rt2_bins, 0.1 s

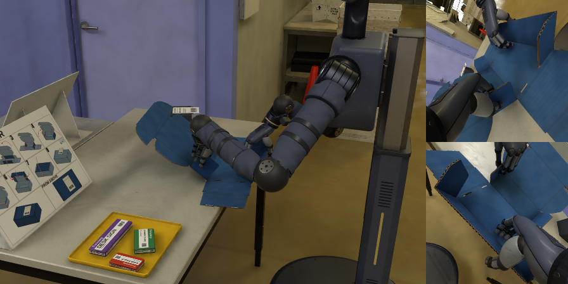R 336 -9 782, -11 -2 -99, 91 40 -11, 56, tips 15 9 124, 21 79 125, 4 80 125, -12 78 121, -27 82 111. L 491 175 823, 31 -6 -95, 8 100 -4, 0, tips 14 -41 124, 18 -54 125, 4 -51 125, -13 -47 122, -28 -49 110. Base. Camera -48 1661 1572, 30 -87 -39, -95 -32 1

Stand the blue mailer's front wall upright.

0 130 129 127 127 132 128 114 128 128 128 128 127 128 128 127 128 128 127 128 128 129 128 128 128 128 128 128 128 255 128 128 128 128 128 128 128 128 128 128 128 128 128 128 128 128 128 128
